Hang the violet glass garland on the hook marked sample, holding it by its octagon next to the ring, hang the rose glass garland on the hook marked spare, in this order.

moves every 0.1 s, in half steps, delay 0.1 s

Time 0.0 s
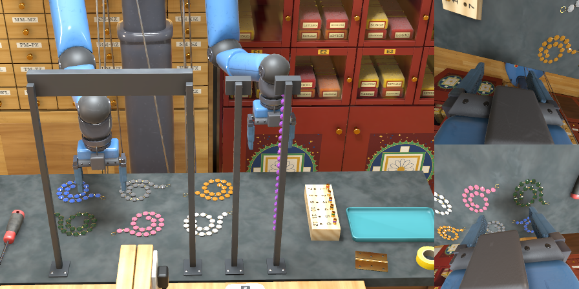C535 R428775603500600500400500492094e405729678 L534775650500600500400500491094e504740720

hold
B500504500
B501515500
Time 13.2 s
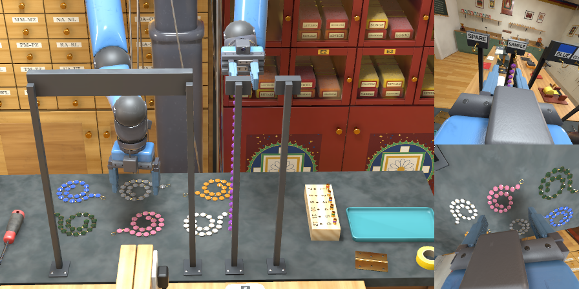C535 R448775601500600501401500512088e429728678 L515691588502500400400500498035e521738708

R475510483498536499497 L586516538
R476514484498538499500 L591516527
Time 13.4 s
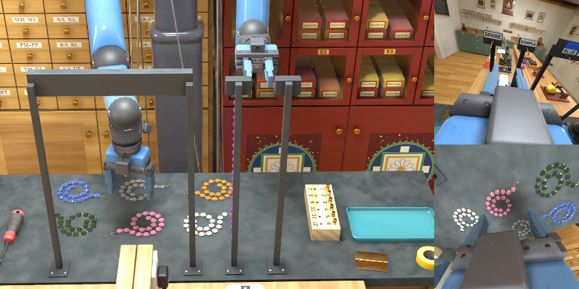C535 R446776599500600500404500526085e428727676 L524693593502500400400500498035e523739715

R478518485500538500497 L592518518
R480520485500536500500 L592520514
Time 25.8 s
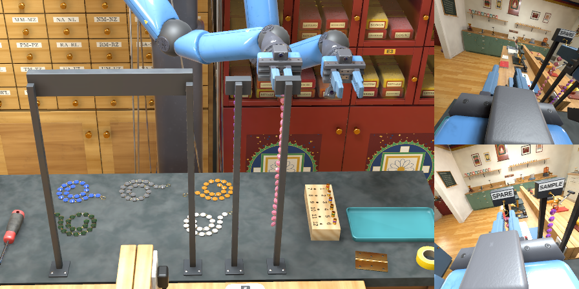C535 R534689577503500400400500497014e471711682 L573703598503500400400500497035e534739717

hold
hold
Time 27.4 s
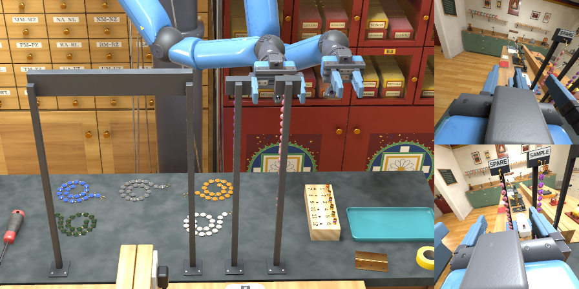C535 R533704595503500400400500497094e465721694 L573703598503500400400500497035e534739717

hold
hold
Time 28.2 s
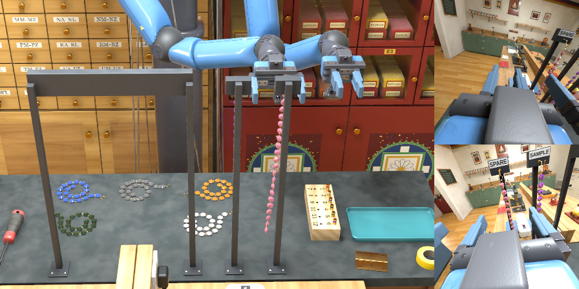C535 R533704594503500400400500497094e465721694 L573703598503500400400500497035e534739717

hold
hold
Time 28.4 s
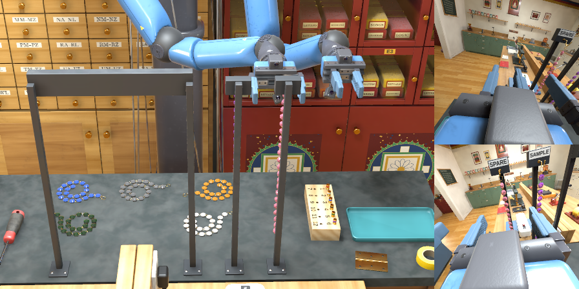C535 R533704594503500400400500497094e465721694 L573703598503500400400500497035e534739717

hold
hold
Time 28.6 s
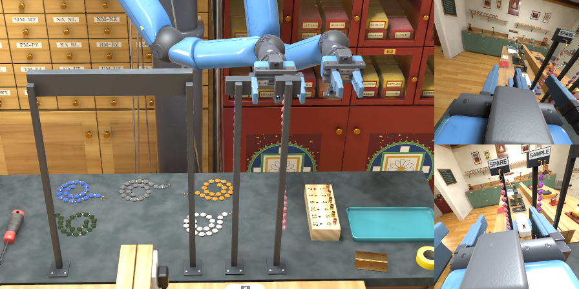C535 R533704594503500400400500497094e465721694 L573703598503500400400500497035e534739717

hold
hold
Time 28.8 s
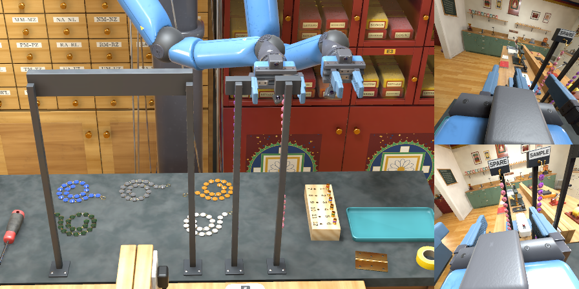C535 R533704594503500400400500497094e465721694 L573703598503500400400500497035e534739717

hold
hold
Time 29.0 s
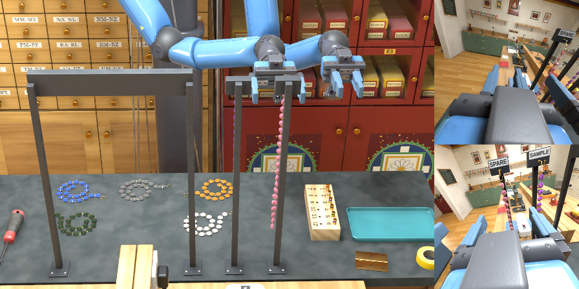C535 R533704594503500400400500497094e465721694 L573703598503500400400500497035e534739717

hold
hold
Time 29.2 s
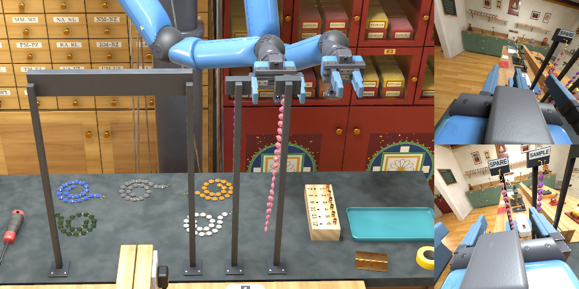C535 R533704594503500400400500497094e465721694 L573703598503500400400500497035e534739717

hold
hold
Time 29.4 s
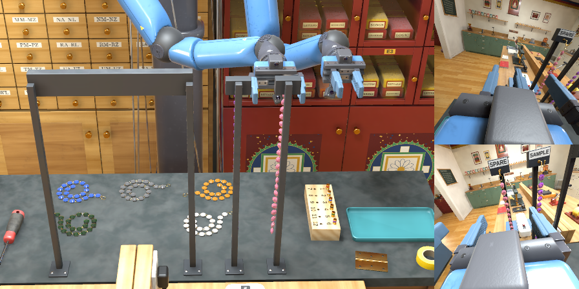C535 R533704594503500400400500497094e465721694 L573703598503500400400500497035e534739717

hold
hold
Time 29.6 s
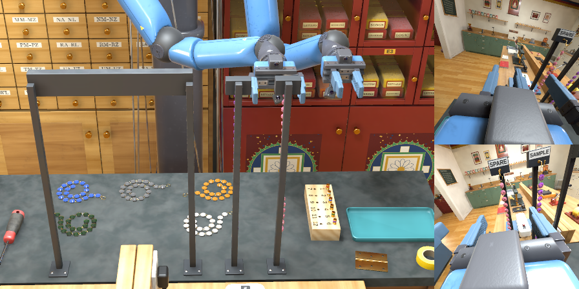C535 R533704594503500400400500497094e465721694 L573703598503500400400500497035e534739717

hold
hold
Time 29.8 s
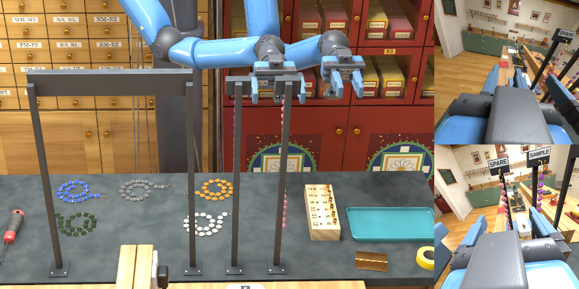C535 R533704594503500400400500497094e465721694 L573703598503500400400500497035e534739717

hold
hold
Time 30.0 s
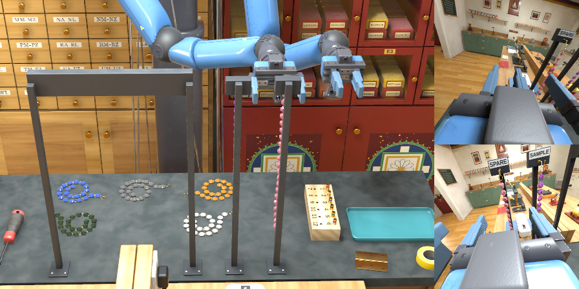C535 R533704594503500400400500497094e465721694 L573703598503500400400500497035e534739717

hold
hold
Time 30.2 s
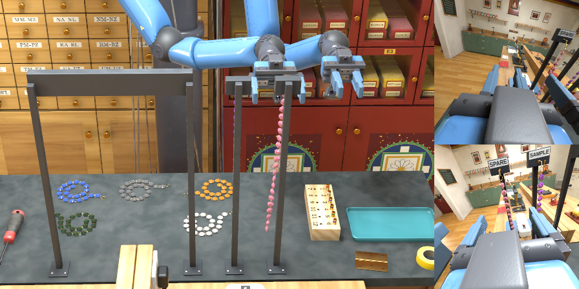C535 R533704594503500400400500497094e465721694 L573703598503500400400500497035e534739717

hold
hold
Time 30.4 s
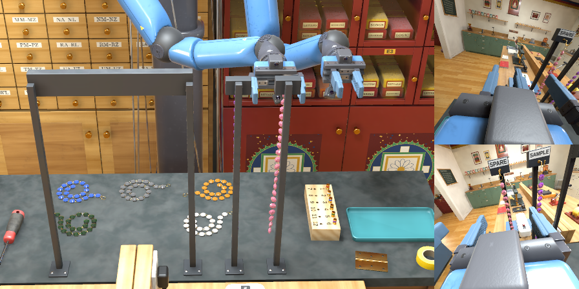C535 R533704594503500400400500497094e465721694 L573703598503500400400500497035e534739717

hold
hold
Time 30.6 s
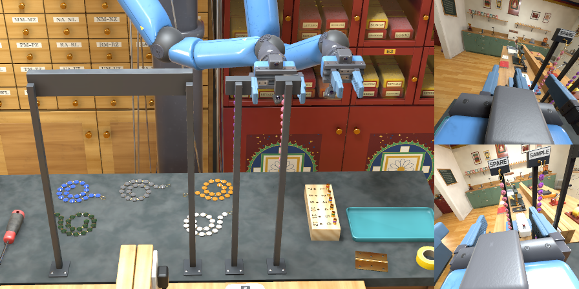C535 R533704594503500400400500497094e465721694 L573703598503500400400500497035e534739717

hold
hold
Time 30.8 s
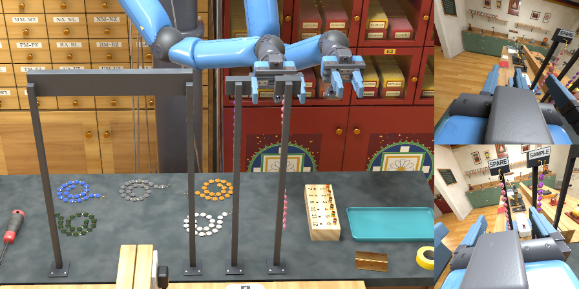C535 R533704594503500400400500497094e465721694 L573703598503500400400500497035e534739717

hold
hold
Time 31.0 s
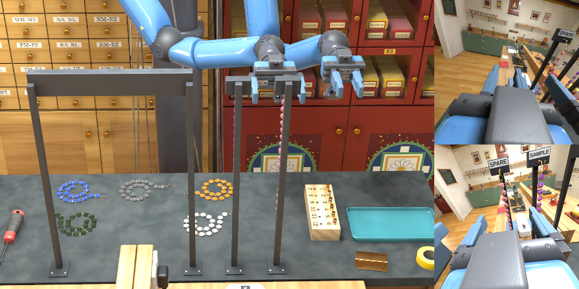C535 R533704594503500400400500497094e465721694 L573703598503500400400500497035e534739717

hold
hold
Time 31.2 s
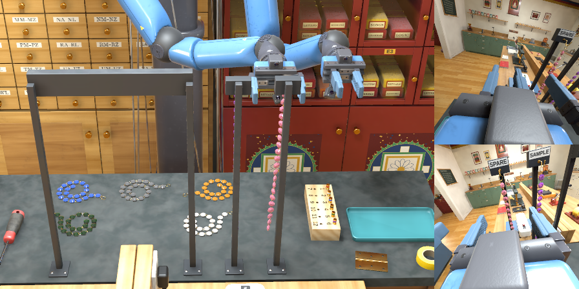C535 R533704594503500400400500497094e465721694 L573703598503500400400500497035e534739717

hold
hold
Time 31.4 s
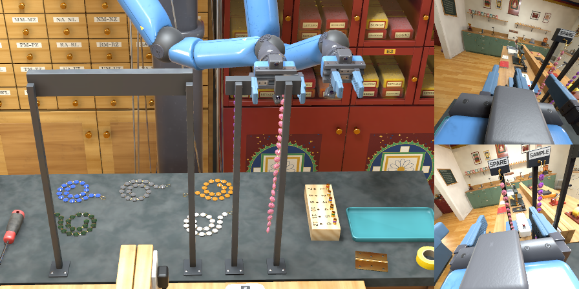C535 R533704594503500400400500497094e465721694 L573703598503500400400500497035e534739717

hold
hold
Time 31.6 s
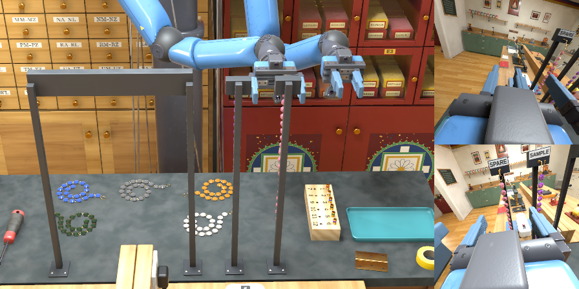C535 R533704594503500400400500497094e465721694 L573703598503500400400500497035e534739717

hold
hold
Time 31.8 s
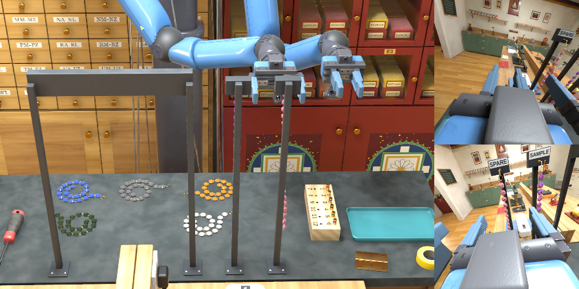C535 R533704594503500400400500497094e465721694 L573703598503500400400500497035e534739717

hold
hold
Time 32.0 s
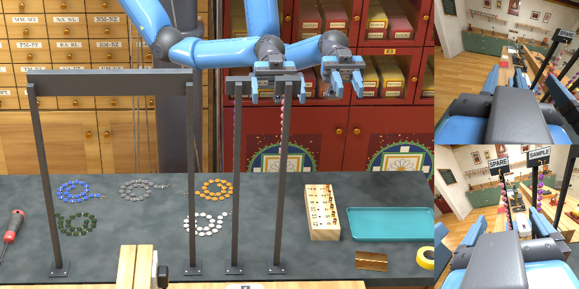C535 R533704594503500400400500497094e465721694 L573703598503500400400500497035e534739717

hold
hold
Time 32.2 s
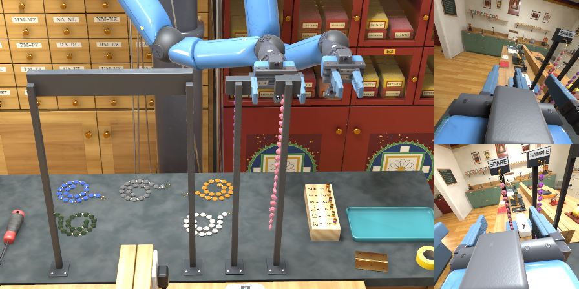C535 R533704594503500400400500497094e465721694 L573703598503500400400500497035e534739717

hold
hold
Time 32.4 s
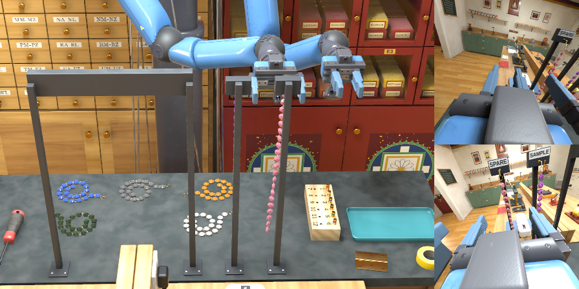C535 R533704594503500400400500497094e465721694 L573703598503500400400500497035e534739717

hold
hold
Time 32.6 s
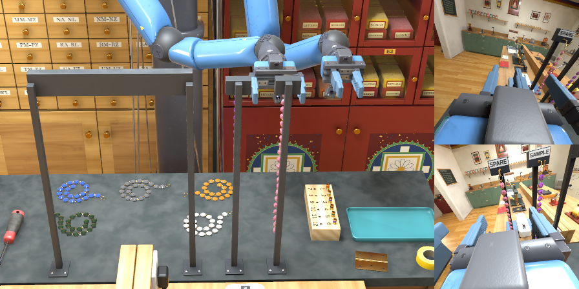C535 R533704594503500400400500497094e465721694 L573703598503500400400500497035e534739717

hold
hold
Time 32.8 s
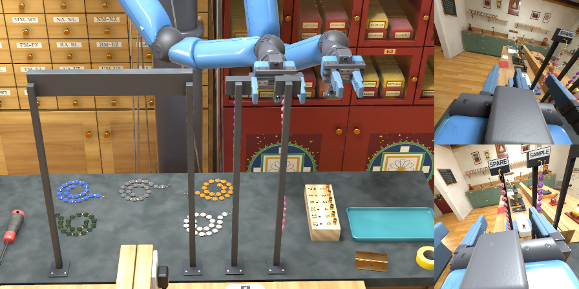C535 R533704594503500400400500497094e465721694 L573703598503500400400500497035e534739717

hold
hold
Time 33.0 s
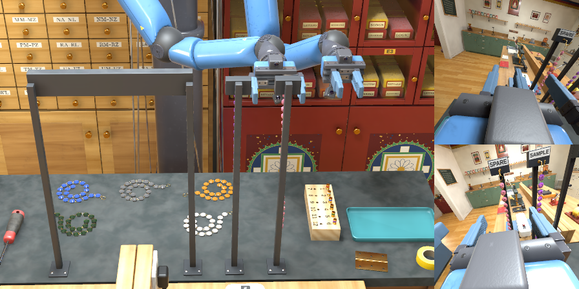C535 R533704594503500400400500497094e465721694 L573703598503500400400500497035e534739717

hold
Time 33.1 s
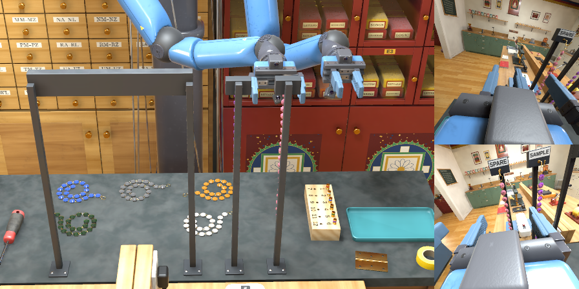C535 R533704594503500400400500497094e465721694 L573703598503500400400500497035e534739717

hold
hold
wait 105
done
